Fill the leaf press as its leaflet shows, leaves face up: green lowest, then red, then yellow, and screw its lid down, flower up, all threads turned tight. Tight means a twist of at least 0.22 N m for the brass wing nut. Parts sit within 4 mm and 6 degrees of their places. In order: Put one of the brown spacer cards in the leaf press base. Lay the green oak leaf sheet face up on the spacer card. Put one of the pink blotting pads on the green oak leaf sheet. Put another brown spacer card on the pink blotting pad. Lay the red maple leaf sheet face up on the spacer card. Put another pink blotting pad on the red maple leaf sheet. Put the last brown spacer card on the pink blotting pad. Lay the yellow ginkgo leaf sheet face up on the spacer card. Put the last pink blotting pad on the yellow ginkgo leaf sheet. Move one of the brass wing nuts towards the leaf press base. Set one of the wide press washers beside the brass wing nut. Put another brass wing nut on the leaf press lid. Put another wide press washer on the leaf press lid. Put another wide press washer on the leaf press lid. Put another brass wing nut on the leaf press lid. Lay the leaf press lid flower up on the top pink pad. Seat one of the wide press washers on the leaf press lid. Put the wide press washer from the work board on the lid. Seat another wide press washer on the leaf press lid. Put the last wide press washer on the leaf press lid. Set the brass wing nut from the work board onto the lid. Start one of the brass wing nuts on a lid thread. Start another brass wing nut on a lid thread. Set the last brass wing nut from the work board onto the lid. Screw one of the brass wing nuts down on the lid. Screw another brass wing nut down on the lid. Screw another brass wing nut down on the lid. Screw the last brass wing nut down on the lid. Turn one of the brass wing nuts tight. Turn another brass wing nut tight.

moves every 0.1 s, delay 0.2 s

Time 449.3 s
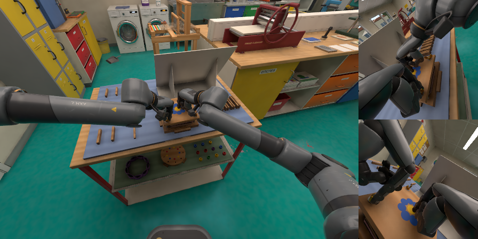C547 R501611372474593526448464577000t523544581i524550625m506544575r487540567e593593284 L482608351500600501447501415000t524456581i524443627m506456575r487460567e391538289 E500547

Li497533485
R499518503i501510502 L492504497i497534484
Ri501509502 L490505497i497534483
Ri501510502 L488505497i497535483
Ri501510502 L487505497i497537481
L488505497i497538480
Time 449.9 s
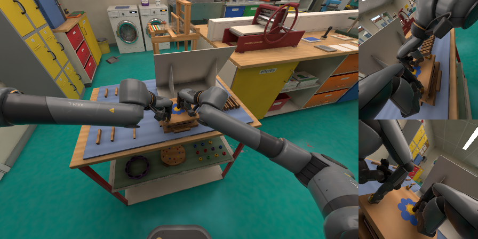C547 R500611372473593526448464577000t523544581i524550625m506544575r487540567e592593284 L482608351501600501447502415000t524456581i524442627m506456575r487460567e390538288 E500547

Li497540479
Li497540478
L490505497
Ri501509502 L498505500i497540478
L505505503i497540478
L505505501
L499503497
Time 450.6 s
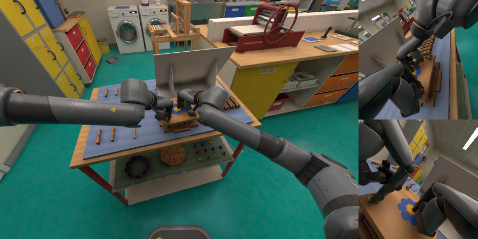C547 R501611372474593526448464577000t523544581i524549625m506544575r487540567e593593284 L483608352500600501447501415000t524456581i524448625m506456575r487460567e391539289 E500547

R500518502 L487502493
R501518502 L479502490
Ri501511502 L479503491
Li497534481
R499517504 L485505497
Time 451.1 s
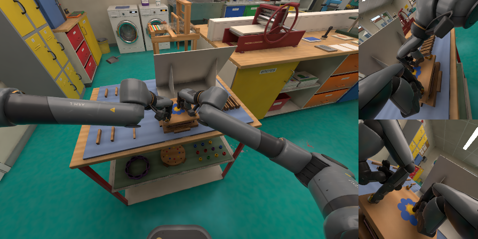C547 R500611372473593526448464577000t523544581i524551625m506544575r487540567e592593284 L482608351501600501446502416000t524456581i524444626m506456575r487460567e390539288 E500547

hold
R498517503 L487505498
Ri501507501 L493506500e502495501
L499506503e506497506
L503503504
L504498503
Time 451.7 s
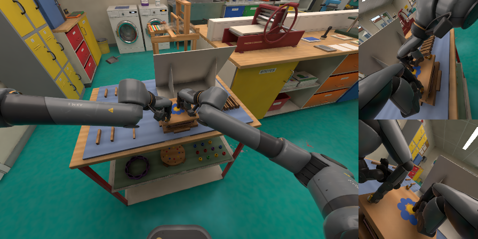C547 R500611372474593526448464578000t523544581i524551625m506544575r487540567e592593284 L482608351501600501446502416000t524456581i524444627m506456575r487460567e390538288 E500547

R499518502 L498489501i498531480
L489483500
R500518501 L479492502i498528481
L478506505i500501500
L486516506i501491506
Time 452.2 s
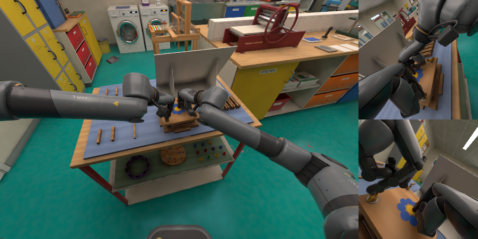C547 R501611373474593526448464578000t523544581i524550625m506544575r487540567e593593285 L483604353500600500447500415000t523458581i522467616m506456575r487460567e392536290 E500547

R499518502 L496517506i501492505
R500518502i501508502 L500513508i500495502
L501506512i500496501
L502503512
Ri501507501 L505502512i500495502
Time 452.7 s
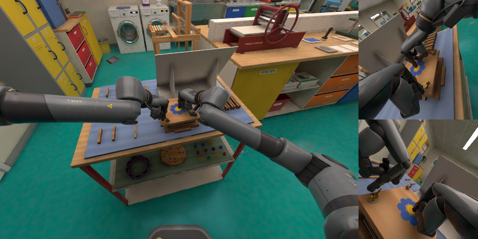C547 R502611373474593526448464578000t523544581i524550625m506544575r487540567e593593285 L478609355500600500447500415000t523457581i523455623m506456575r487460567e390538288 E500547

L509503513t500498499
Ri500505501 L512503514
Li501486506
L509502510t500499500i502482508
Ri500505501 Li501485507
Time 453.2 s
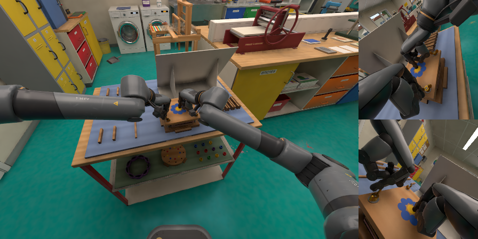C547 R503611373475593527449464578000t523544581i524551625m506544575r487540567e594593285 L480609358500600500447500415000t523459581i522466617m506456575r487460567e394539292 E500547

Ri500504501 Li501483508
Li502475510
L506505510i502477509
L504507512i502471511
Ri500502500 L504507512i502475509
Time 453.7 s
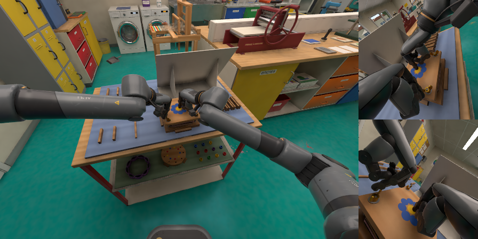C547 R503611374475593527449464578000t523544581i524551625m506544575r487540567e594593286 L481609359500600500446500416000t523459581i522466617m506456575r487460567e394539292 E500547

L504507512i502473510
R498517503 L503507511i503468511
Ri500500499 Li503463512
Li503461512
Ri500499499 L503507511t500499500i503459515
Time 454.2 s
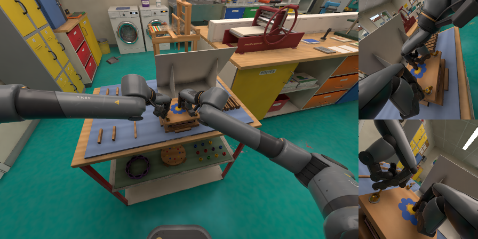C547 R502611373475593527449464578000t523544581i524552625m506544575r487540567e594593286 L481609359500600501446501416000t523458581i522468614m506456575r487460567e394540292 E500547

L504507511
Lt500499500
Ri500499499 L504509509t501498499i503463514
hold
Ri500498499
Li503463514
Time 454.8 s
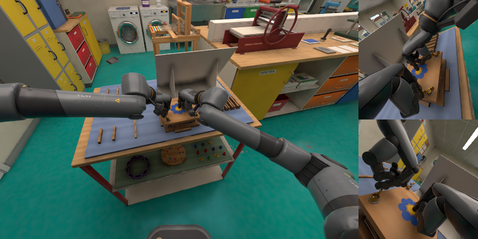C547 R502611374475593527449464578000t523544581i524551625m506544575r487540567e594593286 L481609360500600500446501416000t523457581i522467614m506456575r487460567e394539293 E500547

L505509509
Ri500498499 L506509509i503464515
hold
Ri500498499 L505508508
Li503463515
Ri500498499
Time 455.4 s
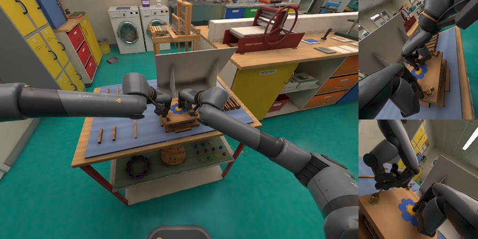C547 R502611374475593527449464578000t523544581i524550625m506544575r487540567e594593286 L481609360500600500446500416000t524456581i522469613m506456575r487460567e395539293 E500547

Le504500504
L506509509
R500518502
Ri500498499
hold
Li503462515
hold
Ri500497499
L507508509
L508508509
hold
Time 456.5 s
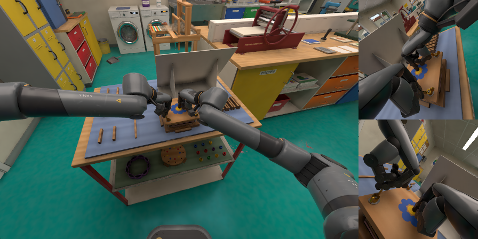C547 R502611374475593527449464578000t523544581i524550625m506544575r487540567e594593286 L481609360500600500446501416000t524456581i522469613m506456575r487460567e395539293 E500547

L508509508
Li503461516
hold
hold
hold
Li503460516
Ri500497498
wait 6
L508509508
hold
L508508507
hold
Li503459517
hold
hold
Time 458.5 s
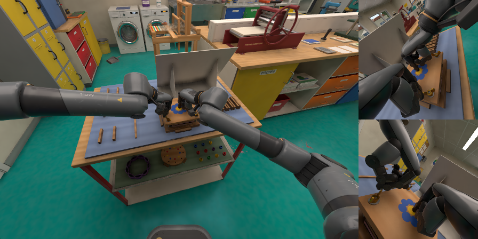C547 R502611374475593527449464578000t523544581i524549624m506544575r487540567e594593286 L482609361500600500446500416000t524456581i522470611m506456575r487460567e396539294 E500547

hold
hold
L509509507
hold
hold
Ri500498499
hold
hold
Li503458517
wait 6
L508509507
Ri500499499
hold
hold
L509509507
hold
Li504457517
hold
hold
hold
L508509508
hold
hold
L508509507
hold
hold
L509509507
Ri500499499 L510509506
hold
hold
L511509507
Li504456517
hold
hold
R502518502
L509509507
Ri500500499
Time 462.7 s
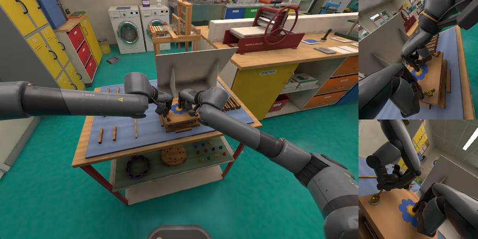C547 R503611374475593527449464578000t523544581i524550625m506544575r487540567e594593286 L482609361500600500446500416000t524456581i522470611m506456575r487460567e397539294 E500547

hold
hold
L510509507
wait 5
L509509507i504455517
hold
hold
L510509507
L511509507
hold
L511509506
hold
hold
L510509507
hold
hold
hold
Li504454517
hold
hold
L506506504
L502502500
L500500499
L498498499i504458513
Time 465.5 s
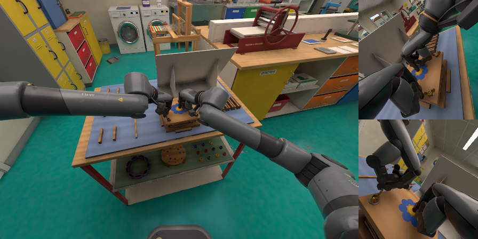C547 R503611373475593527449464578000t523544581i524550625m506544575r487540567e594593285 L482609360500600500446500416000t524456581i522469612m506456575r487460567e396539293 E500547

L498495500i503465511
R501516503 L497491501500499500500i502471509
R501505502 L495482503i502476507
R502493502 L491472504i502481505
R504480503499500499500 L478474498i500500501
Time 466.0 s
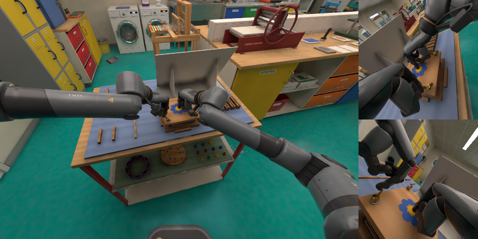C547 R502611373474593526448464578000t523544581i524550625m506544575r487540567e594593285 L478606356500600499447499415000t524455580i524449623m506456575r487460567e392537288 E500547

R509470502i500501500 L465474494i499516497e484482470
R524469505i500501500 L457473492i499516497e482484464
R540475510e525474494 L459475492i499510498
R550477514 L466479494499500501500i500504499
R552478514 L474484496i500505499
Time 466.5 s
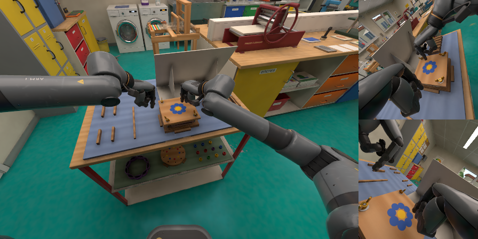C547 R507601374476594524448466578000t523543581i524548624m506544575r487540567e597586286 L464591354501600500447501415000t524455580i524444626m506456575r487460567e384529274 E500547

R552477514 L485490498i500505498
R551477513
R545480511
R538484509 Li500503499
R521491505
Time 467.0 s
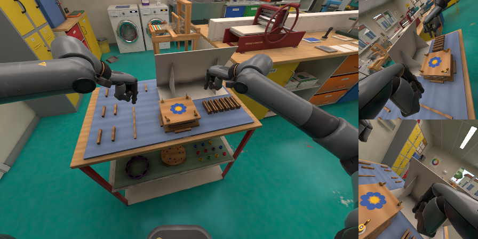C547 R534588381476594525448466578000t523543581i524548624m506544575r487540567e610573280 L452583352501600500447500415000t524455580i524452624m506456575r487460567e380527264 E500547

R506497502
hold
hold
hold
hold
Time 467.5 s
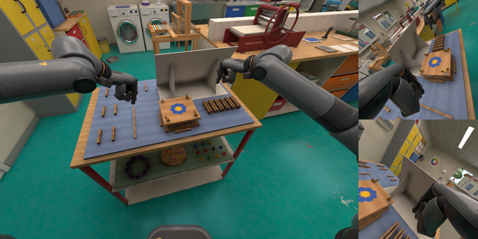C547 R544584383476594524448466578000t523543581i524547624m506544575r487540567e612569278 L452583352500600500447500415000t524455580i523455623m506456575r487460567e380527264 E500547

R500500499 L501500499
R500499498 L501499498
hold
L500499499
hold
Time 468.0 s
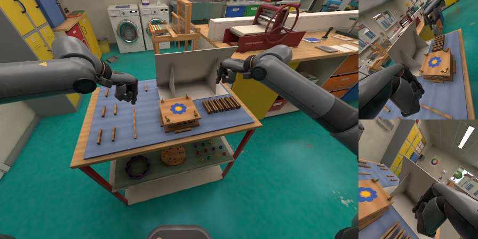C547 R544584383476594524448466578000t523543581i524547624m506544575r487540567e612569277 L452583351500600500447500415000t524455580i523455623m506456575r487460567e380527264 E500547

hold
hold
R500500499
hold
hold
hold
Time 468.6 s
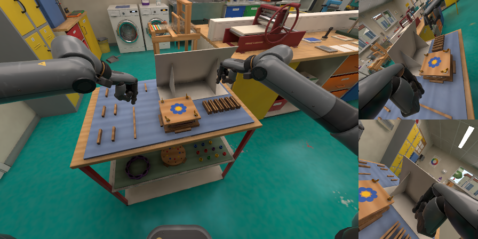C547 R544583382476594524448466579000t523543581i524547624m506544575r487540567e612568277 L452583351500600500447500415000t524455580i523455623m506456575r487460567e380527264 E500547

hold
hold
hold
hold
hold
